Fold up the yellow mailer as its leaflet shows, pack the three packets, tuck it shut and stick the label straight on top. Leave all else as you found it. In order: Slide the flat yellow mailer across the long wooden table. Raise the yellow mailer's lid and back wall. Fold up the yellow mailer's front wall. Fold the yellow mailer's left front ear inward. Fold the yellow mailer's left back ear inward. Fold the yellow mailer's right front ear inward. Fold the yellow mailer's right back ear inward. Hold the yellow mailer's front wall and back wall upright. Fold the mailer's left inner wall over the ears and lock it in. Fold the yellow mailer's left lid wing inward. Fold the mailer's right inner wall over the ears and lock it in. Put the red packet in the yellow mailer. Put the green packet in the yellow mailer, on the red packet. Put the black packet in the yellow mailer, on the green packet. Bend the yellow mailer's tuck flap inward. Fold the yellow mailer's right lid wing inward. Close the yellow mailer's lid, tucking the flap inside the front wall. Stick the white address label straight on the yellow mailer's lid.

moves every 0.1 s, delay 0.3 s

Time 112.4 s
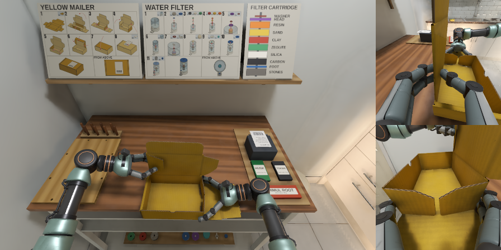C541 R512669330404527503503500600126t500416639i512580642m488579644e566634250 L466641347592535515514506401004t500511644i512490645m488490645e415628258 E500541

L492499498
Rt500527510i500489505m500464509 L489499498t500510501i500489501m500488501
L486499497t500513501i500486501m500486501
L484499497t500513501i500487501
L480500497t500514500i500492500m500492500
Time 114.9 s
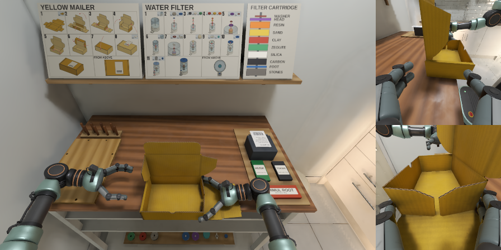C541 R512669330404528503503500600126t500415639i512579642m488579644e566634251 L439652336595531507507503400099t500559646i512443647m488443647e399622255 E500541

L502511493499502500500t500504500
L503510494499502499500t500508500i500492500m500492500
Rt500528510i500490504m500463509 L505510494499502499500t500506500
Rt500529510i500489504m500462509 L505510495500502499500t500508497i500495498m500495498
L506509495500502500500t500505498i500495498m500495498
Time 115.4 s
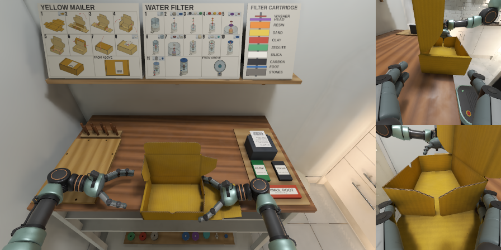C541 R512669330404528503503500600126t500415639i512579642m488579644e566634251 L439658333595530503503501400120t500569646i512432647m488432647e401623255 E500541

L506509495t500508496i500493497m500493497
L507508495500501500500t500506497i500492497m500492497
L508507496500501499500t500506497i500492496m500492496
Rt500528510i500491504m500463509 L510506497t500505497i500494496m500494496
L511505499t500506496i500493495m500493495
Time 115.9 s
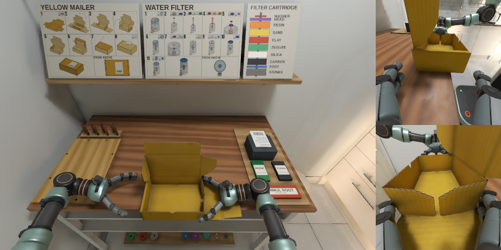C541 R512669330404528503503500600126t500415639i512579642m488579644e566634251 L442663330596528501500501400126t500580643i512422644m488423644e404624256 E500541

Rt500526510i500492504m500464509 L513504499t500503498i500497498m500497498
L513503499t500509492i500490493m500490493
Rt500524509i500493503m500465509 L510502499t500509493i500491494m500491494
Rt500523509i500494502m500467508
Rt500522509i500495502m500468509 Lm500496497
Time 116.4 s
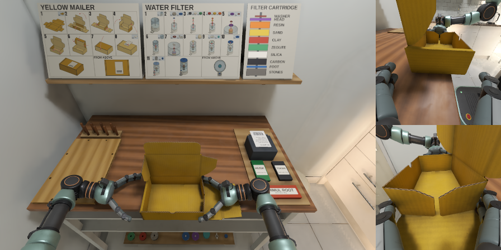C541 R512669330404528503503500600126t500415639i512580642m488579644e566634251 L447666330596527500500500400126t500587638i512414639m488414639e407626256 E500541

hold
Rt500526510i500493503m500465509
L507499499
Rt500529510i500490504m500462509 L517499499t500499500i500501500m500501500
Rt500530510m500461509 L524499499499500500500
L526499499t500498501m500501500
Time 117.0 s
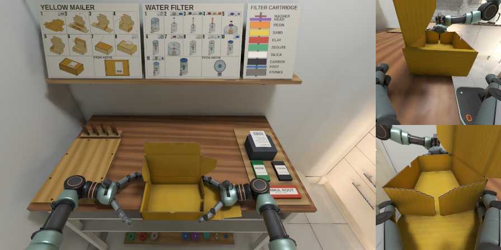C541 R512669330404528503503500600126t500415639i512580642m488579644e566634251 L449667330596528500500500400126t500596632i512405633m488405633e409627256 E500541

L520499500t500499501i500501501m500501501
L510499500t500493505i500506504m500506504
Lt500497502i500503502m500503502
Rt500527509i500492503m500463508 L500499499t500494504i500506504m500506504
Rt500525509i500493502m500465508 Lt500485508i500513507m500513507
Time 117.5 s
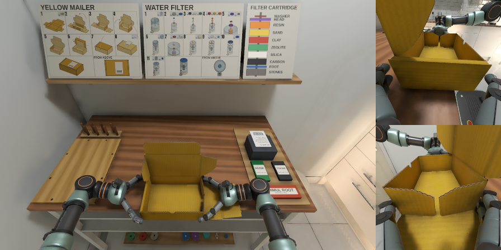C541 R512669330404528503503500600126t500415639i512580642m488579644e566634251 L459667330596528499500499400126t500594633i512407634m488407634e414629254 E500541

Rt500523509i500495502m500466508 Lt500499501i500503502m500503502
Rm500466509 Lt500494503i500507503m500506503
Ri500494503m500468509 Lt500485506i500512505m500511504
Rt500511505i500497501m500484506 Lt500475509i500519507m500519507
Rt500500499i500500499m500501500 Lt500476509i500518507
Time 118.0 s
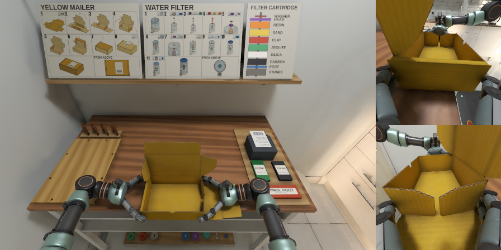C541 R512669330404528503503500600126t500415639i512580642m488579644e566634251 L459667330596528499500500400126t500585638i512416640m488417640e414629254 E500541

Rt500498499i500501499m500501499 Lt500475509i500519507m500519507
Rt500497498i500503498m500502498
Rt500497498i500503498m500501498
Rt500497498i500504498m500502499
Rt500496497i500508496m500509494
R501498499t500498499i500506497m500509494
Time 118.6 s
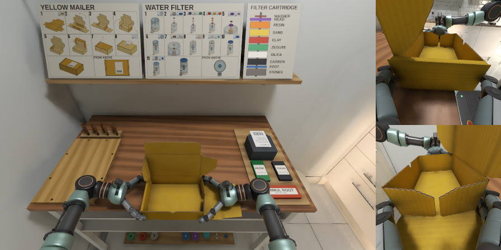C541 R512669330404528503503500600126t500412637i512582640m488582642e566634250 L459667330596528499499499400126t500583640i512418641m488419641e414629254 E500541

R514496498501499496500t500498499m500506496
R536493497501498491500i500501500m500499501
R544491493506498488500t500501500m500497501
R536490488513499488500t500509505i500494504m500491505
R525491482517499490500t500505503i500495503m500494503
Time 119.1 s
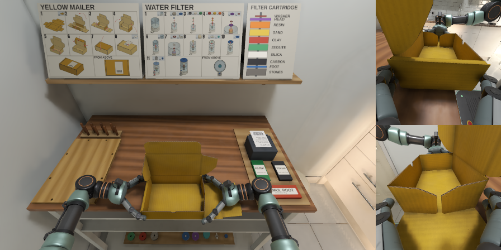C541 R514668329404529502502500600126t500409635i512589636m488591636e567634250 L459667330596527499499499400126t500583640i512418640m488419641e415629254 E500541

R520491481518499491500t500503503i500494504m500496503
R519491481519498491500t500507505i500496503m500498502
R519491482519498491500t500508505i500495503m500498502
R518493482519498492500t500508505i500493504m500493504
R517495482519498493500t500505502i500493503m500494503
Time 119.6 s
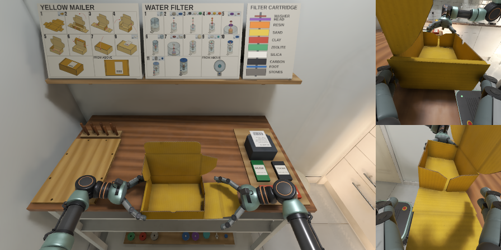C541 R532664323413548510498476597126t500414638i512585640m488584640e581633239 L459667330596528500500499400126t500583640i512418640m488419641e414629254 E500541

R515499484519498495500t500500501i500498502m500498502 Lt500476508i500519507m500520507
R515502485520497497500t500506502i500492503m500492503
R513505486520497498500t500508502i500491503m500490503
R512507487520497499500t500510501i500490502m500489502
R512507487520496499500t500507501i500494501
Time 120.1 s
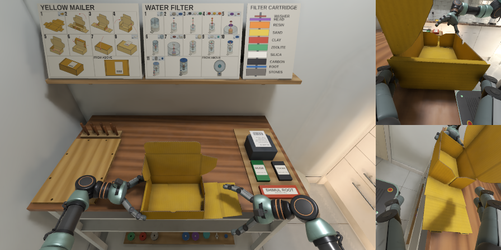C541 R540662315419553524490446583126t500422644i512578644m488578644e595627223 L459667330596528500500499400126t500583640i512418640m488419641e414629254 E500541

R512507487520496499500t500503500i500494500m500494500
R512508487520496499500t500508500m500495500
R511508487521496499500t500508500i500495500m500494500
R512508488521496498500t500508500i500490500m500495500
R512507488520497498500t500507500i500495500m500495500
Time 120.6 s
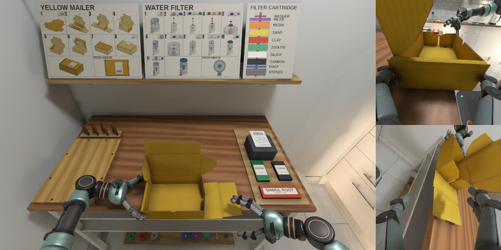C541 R547666309418544536483420558114t500433646i512565647m488565647e604619212 L459667330596528500500499400126t500583640i512418640m488419641e414629254 E500541

R511509488520497499500t500506500i500490500m500490500
R510511488519497499500t500506500i500495500m500494500
R508515491515497499500t500506500i500490500m500490500
R505521494510498499500t500506500i500495500m500494500
R502527498506498500500t500506500i500496500m500495500
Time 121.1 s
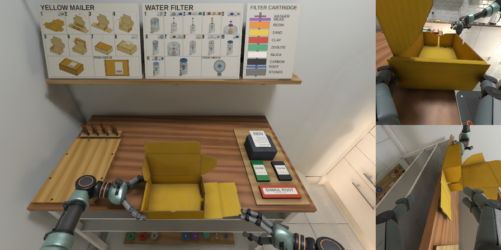C541 R553670303416531545479406526092t500446646i512554647m488554647e606615207 L459667330596528500500499400126t500583640i512418640m488419641e414629254 E500541

R500532499t500506500i500495500m500494500
R499535501t500507500i500490500
R499536501500500499500t500507500i500495500m500495500 Lt500477508m500521508
R499527501i500495500m500495500
Ri500497500m500495500
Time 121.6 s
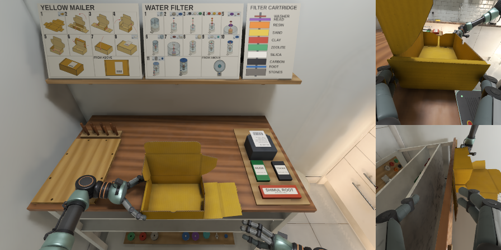C541 R554683301415525546478403512074t500454646i512546647m488545647e598622209 L459667330596528500500499400126t500583640i512418640m488419641e414629254 E500541

R500502499t500504499i500495500m500496500
Rt500514498i500489499m500490499
Rt500500499i500499500m500499500
R498498509t500496500
R495496524
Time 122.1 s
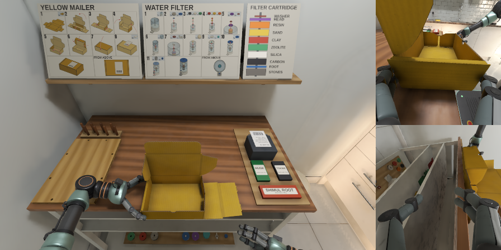C541 R554692302415526546477403512061t500461646i512539647m488539647e592627215 L459667330596528500500499400126t500583640i512418641m488419641e414629254 E500541

R494491528
R495484521
R496479509
R495476504
R493473503
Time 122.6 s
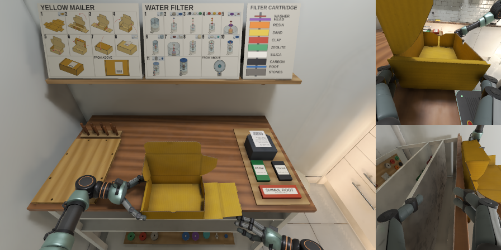C541 R553691309415526546477403512060t500461645i512537647m488538647e591628220 L459667330596528500500499400126t500583640i512418641m488419641e414629254 E500541

R489467506
R486464507
R483464505
R479466503
R475468502
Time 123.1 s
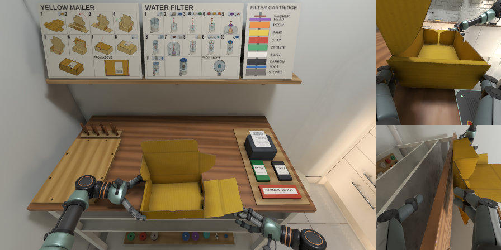C541 R549676314415526546477404512060t500461645i512537647m488538647e594626216 L459667330596528500500499400126t500583640i512418640m488419641e414629254 E500541

R471470505500496499500
R469474509499489497500t500501500i500500499m500499500 Li500520508
R469482514500486501500t500503500i500498500m500498500
R471491517502488509500t500507499i500495499m500495499
R472497518505490517500t500513498i500490499m500490499
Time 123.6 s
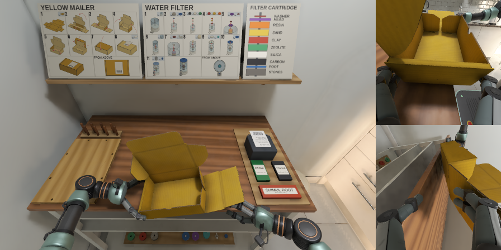C541 R537660317414527543475404512060t500461645i512537647m488538647e593626213 L459667330596527500500499400126t500583640i512418640m488420642e414629255 E500541

R472498518507491521500t500520496i500485497m500484497 Lt500469510i500536512m500515505
R479498512506494517500t500496501i500503501m500502501 Lt500472509i500534511m500512504
R490498505503497508500i500509502 Lt500475509i500533511m500510504
R498499500i500513502 Lt500483506i500527510m500509503
Lt500515496i500487497m500487497
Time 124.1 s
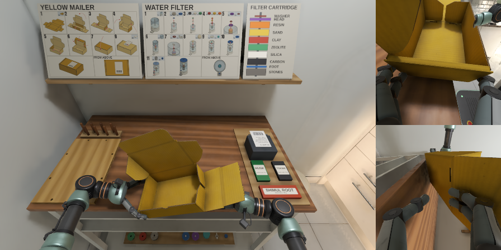C541 R522656325404504526496400501032t500477643i512525645m488526645e577634231 L459667330596527500500499400126t500580642i512416641m488429646e414629254 E500541

Ri500501500 Lt500520494i500479494m500484495
Li500483495
Ri500498500
Lm500498499
hold
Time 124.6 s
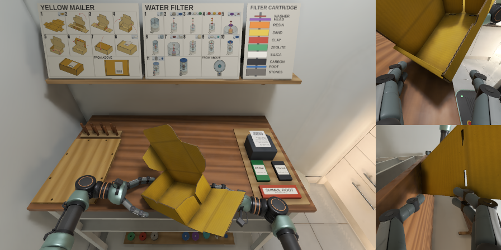C541 R520656326403500525500400500055t500464645i512537647m488535647e574635234 L459667330596528500500500400126t500575645i512428647m488427647e414629254 E500541

hold
L494495498t500492502i500506502m500505502
L487492497t500491502i500511501m500509501
L483491496t500492501i500511501m500511501
L484491496t500492500i500508500m500509500
L485490496500501500500t500497500i500505500m500505500
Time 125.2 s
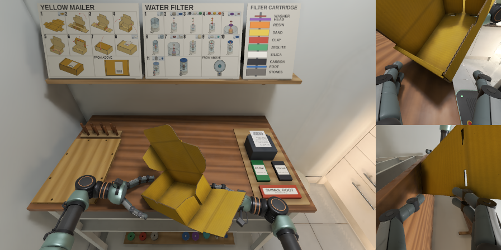C541 R520656326403500525500400500054t500464645i512535647m488535647e574635234 L459667330596528500500500400126t500578644i512423645m488423645e414629254 E500541

L486489496501502500500t500494500i500505500m500505500
L488488495502503500500t500493500i500505500m500505500
L490488494503504500500t500490500i500505500m500505500
L492487493503505500500t500492500i500505500m500505500
L494487493504506500500t500493500i500505500m500505500
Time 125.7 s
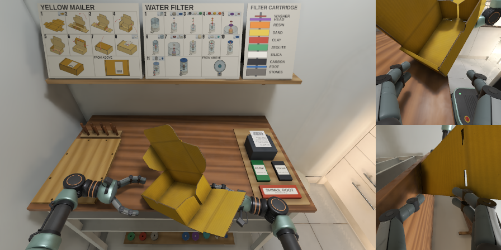C541 R520656326403500525500400500054t500464645i512535647m488535647e574635234 L451662328596528499499500400112t500566645i512437647m488437647e408627253 E500541

L495487493504507500500t500494500i500505500m500505500
L496488494504507499500t500494500i500508500m500509500
L498489495504507499500t500494500i500505500m500506500
L500491496504507500500t500494500i500508500m500508500
L502493497504507500500t500494500i500505500
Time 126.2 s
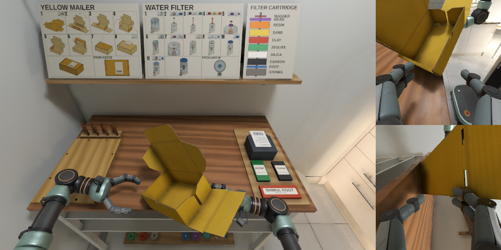C541 R520656326403500525500400500054t500464645i512535647m488535647e574635234 L447656325596528492491505401092t500554645i512445647m488444646e404625253 E500541

L504495498504508500500t500494500i500508500m500509500
L505496499504508500500t500494500i500505500m500505500
L507497501504507500500t500494500i500508500m500508500
L509499501504507500500t500496500i500505500m500505500
L511501501505507500500t500496500i500508500m500505500
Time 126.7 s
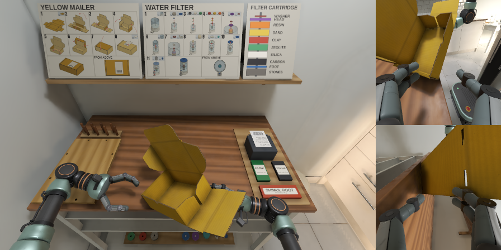C541 R520656326403500525500400500054t500464645i512535647m488535647e574635234 L446652323594528483479512403073t500545645i512454647m488454646e405624257 E500541

L515503500504506500500t500495500i500505500m500505500
L519504498503505500500t500495500i500505500m500505500
L522505494t500495500i500504500m500505500
L523506492t500497500m500502500
L524507491t500492498i500507499m500506499
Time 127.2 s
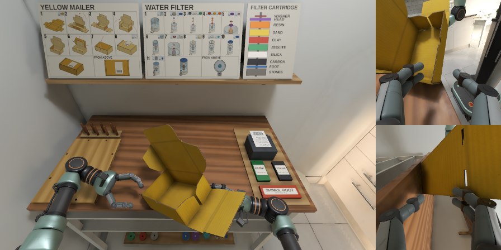C541 R520656326403500525500400500054t500464645i512535647m488535647e574635234 L451652324591530472466520408055t500537646i512465647m488464646e410625262 E500541

L522507492t500497500i500502500m500502500
L514504495t500501500
L506501497
Li500499500
Li500499500
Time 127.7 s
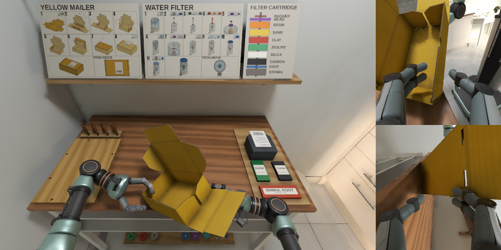C541 R520656326403500525500400500054t500464645i512535647m488535647e574635234 L462656321591530470463521409041t500529645i512471646m488470646e417629260 E500541

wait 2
Lt500496500i500505500m500505500
hold
Lt500496500i500505500m500505500
Lt500496500i500505500m500505500
Lt500496500i500505500m500505500
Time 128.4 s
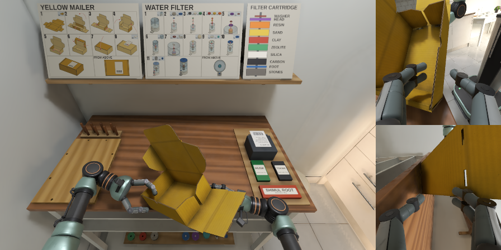C541 R520656326403500525500400500054t500464645i512535647m488535647e574635234 L464656320591530470463521409044t500531645i512470647m488470646e418629259 E500541

Lt500496500i500505500m500505500
Lt500496500i500505500m500505500
Lt500496500i500505500m500505500
Lt500496500i500505500m500505500
Lt500496500i500505500m500505500
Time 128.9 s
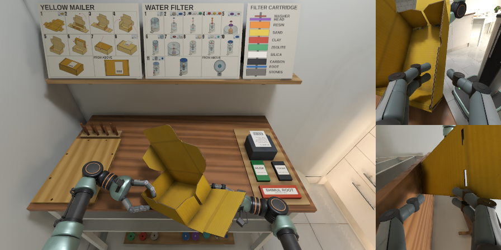C541 R520656326403500525500400500054t500464645i512535647m488535647e574635234 L464656320591530470463521409029t500524645i512478647m488478646e418629259 E500541

Lt500496500i500505500m500505500
Lt500496500i500505500m500505500
Lt500496500i500505500m500505500
Lt500496500i500505500m500505500
Lt500496500i500505500m500505500
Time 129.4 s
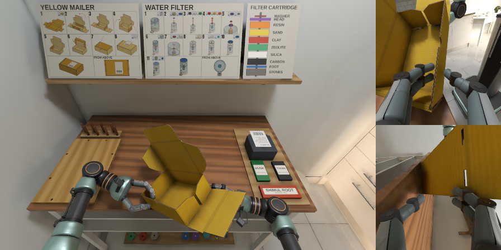C541 R520656326403500525500400500054t500464645i512535647m488535647e574635234 L464656320591530470463521409016t500518645i512485647m488485646e418629259 E500541

Lt500496500i500505500m500505500
Lt500496501i500506500m500505500
Lt500496500i500501499
Lt500497499i500504498m500502499
Lt500490494i500509495m500507496
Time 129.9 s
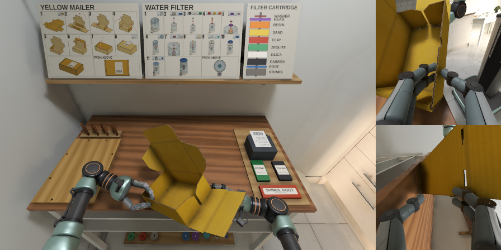C541 R520656326403500525500400500054t500464645i512535647m488535647e574635234 L464656320591530470463521409003t500513645i512492647m488492647e418629259 E500541

Lt500484491i500515493m500512494
Lt500483491i500516493m500512494
Li500516493m500512494
hold
hold
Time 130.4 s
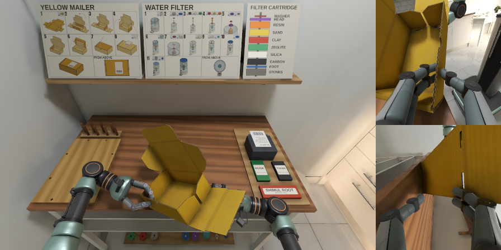C541 R520656326403500525500400500054t500464645i512535647m488535647e574635234 L464656320591530470463521409000t500510645i512493647m488496646e418629259 E500541

R510502493
R520505486
R527506479499502498500
R529504475498505496500t500499500i500501500m500501500 L501499498501499500500
R531502470497508492500 L501499495501494500500
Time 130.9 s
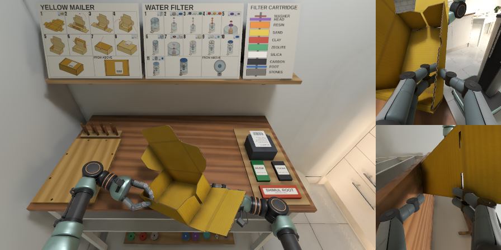C541 R522656325403500525500400500054t500464645i512535647m488535647e575635234 L464656320591530470463521409000t500510644i512494647m488496645e419629259 E500541

R531499467496511489500i500502500m500502500 L502498492500488500500
R531498465496512488500t500499500i500501500m500501500 L503498490500485500500
R531500466496512489500t500498500i500502500m500502500 L504498490501485501500
R530511472497509492500i500501500m500501500 L505499491502485503500
R527523480498506495500i500502500m500502500 L506500492502485505500
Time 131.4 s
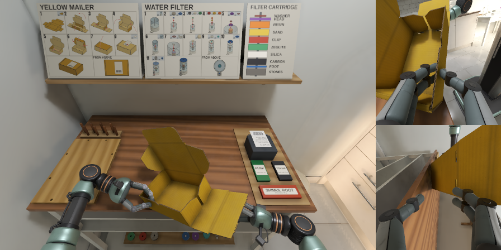C541 R536659312407512534489401505055t500463645i512536647m488536647e592627216 L464656319592531478470521407000t500510644i512494647m488496645e416630253 E500541

R525533488499503497500i500501500m500501500 L507501493502486507500
R521538492 L508500493503487508500
R517542496 L509500493503488509500
R513543498 L509501493502489510500i500516492m500510496
R510544501 L508502494502490511500
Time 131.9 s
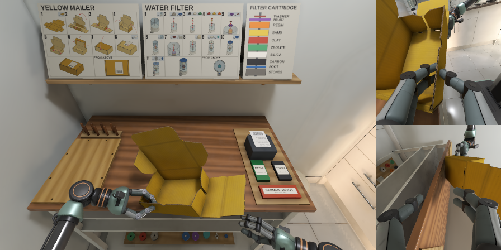C541 R550665301415526545478403512059t500462645i512537647m488537647e606614204 L467656317593537500492522403000t500510644i512494647m488496645e411631236 E500541

R508541502 L508502495502491512500
R504527502 L508503496502492513500
L507503496502494513500
L506504496501496514500m500511495
R500499498 L505505495501498515500
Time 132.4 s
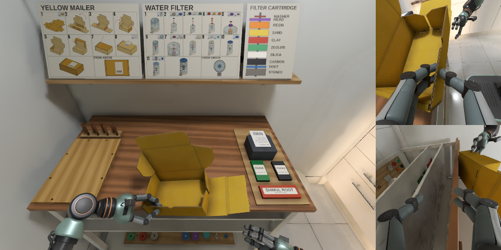C541 R558689300415525546478403512059t500461645i512537647m488537647e596624213 L471658314581555521507526404000t500510644i512494647m488496646e416632223 E500541

R500499499500501500500 L504506495501499515500
L503507495500499514500
L501504497500499509500
L500501498500500504500
hold
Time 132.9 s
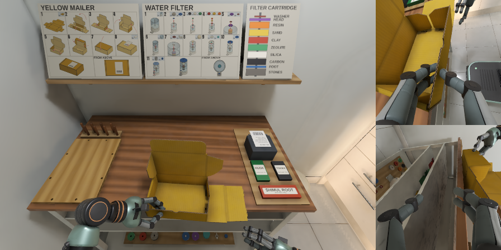C541 R558692301415526546477403512059t500461645i512537647m488537647e595625215 L474661312563572528506531405000t500510644i512494647m488496646e433634218 E500541

L499500500
hold
hold
L500500499499498500500t500477486i500520488m500518490
R499499501 L501499498498495500500t500475485i500522487m500519489
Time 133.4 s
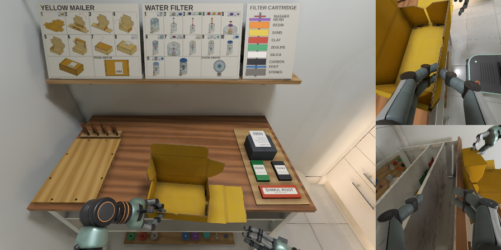C541 R558692301415526546477403512059t500461645i512537647m488537647e595625214 L474662312557577528504531405000t500510644i512495646m488495646e441635218 E500541

R498499510 L503499497498494500500m500520489
R496498520 L503498497498494500500
R494497527
R494497525 L500499500
R496497516
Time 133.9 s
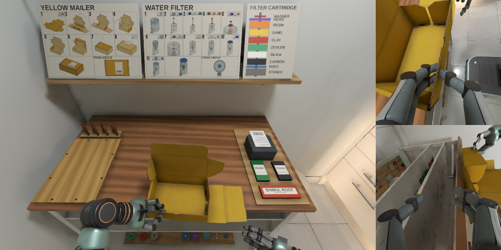C541 R558691301415526546477403512059t500461645i512537647m488537647e594626215 L474662311556578529508529405000t500509644i512495646m488495646e444634217 E500541

hold
hold
hold
R498491500500501500500
R497483501500502500500
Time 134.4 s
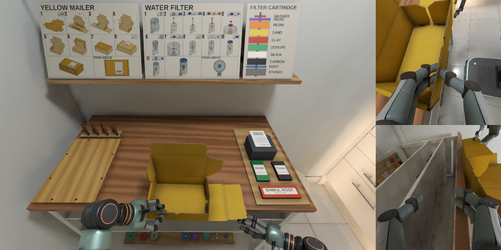C541 R556691312415526546478403512059t500461645i512537647m488537647e592628222 L475662311554578530512528405000t500509644i512495646m488495646e446634216 E500541

R496478501
R495477501500501500500
R492473500
R489468500
R485466500
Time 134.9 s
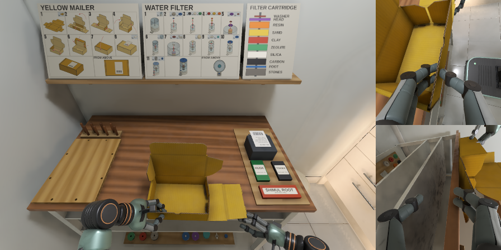C541 R555685312416526548478403513059t500461645i512537647m488537647e594627219 L475662311554578530512528405000t500509644i512495646m488495646e446634216 E500541

R483466501
R480469502
R476471504
R473474506500496498500i500502500
R473477509499492497500
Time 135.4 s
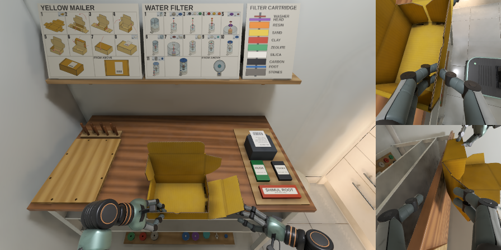C541 R550670313416526548478403513059t500461645i512537647m488537647e598623212 L475662311555578530512528405000t500509644i512495646m488495646e446634216 E500541

R474481511499490499500
R476487513500489502500t500501500i500500499m500499500
R478493512502491507500i500501500
R483498510504494509500i500501500
R490499505503497507500
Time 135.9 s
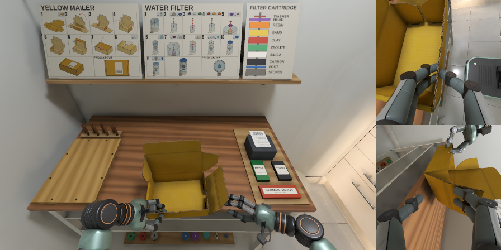C541 R538659316414528542474404512059t500461645i512537647m488537647e594626215 L475662311555578530512528405000t500509644i512495646m488496646e446634216 E500541

R496499502i500502501
hold
hold
hold
hold
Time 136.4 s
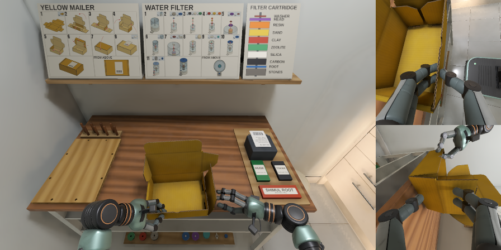C541 R530656320407518532484402506057t500462645i512536646m488537647e586631223 L475662311554578530512528405000t500509644i512495646m488496646e446634216 E500541

R499499499
R498499499
hold
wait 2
R491498501502495505500t500501500i500499500m500499500
R483497503504490509500t500499500i500501500m500500499
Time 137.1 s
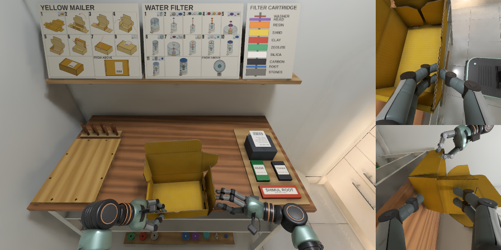C541 R530657321407518533484402506058t500462645i512537647m488537647e585631224 L475662311554578530512528405000t500509644i512495646m488496646e446634216 E500541

R479494504504489504500t500499500m500500499
R482493502502491493500t500498500i500503500m500502500
R486493500501495485500i500503500
R489492499501497482500t500498501i500505500m500503501 Li500522488m500520488
R491493498501498481500t500498500m500502500
